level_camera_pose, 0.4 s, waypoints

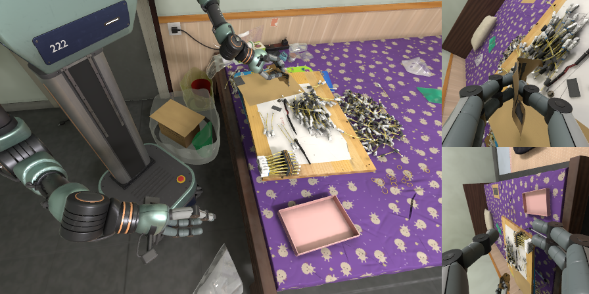R -39 525 170, 86 50 11, -49 87 -5, 44, tips 0 -31 145, 12 31 146, -12 30 146. L 245 585 809, 87 49 5, -34 68 -65, 0, tips 0 8 147, 12 -7 148, -12 -7 148. Camera 1390, 1 81 59, 100 -1 0
R490631293586550511451587495044t500500500i500500500m500500500 L561646452587549505466568435000t500500500i500500500m500500500

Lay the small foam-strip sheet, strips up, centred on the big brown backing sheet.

R490631293586550511451587495045i500501500m500501500 L563654468586543526464589471000t500489495i500508497m500509496
